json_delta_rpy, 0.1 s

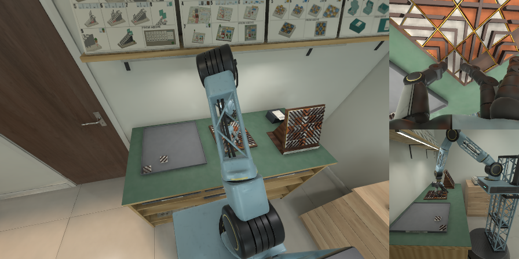R 641 -195 56, 0 1 -100, -71 -71 -1, 30, tips 0 -28 176, 30 122 160, 0 26 178, -30 123 158. Base. Head -14 47. Camera 18 184 919, 66 -17 -73, -24 -97 0

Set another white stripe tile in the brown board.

{"arm": {"position": {"x": -0.9, "y": 2.7, "z": 7.9}, "rotation": {"roll": 0.0, "pitch": 0.0, "yaw": 0.5}, "index": {"index_x": 0.0, "index_y": 1.2, "index_z": -1.3}}}
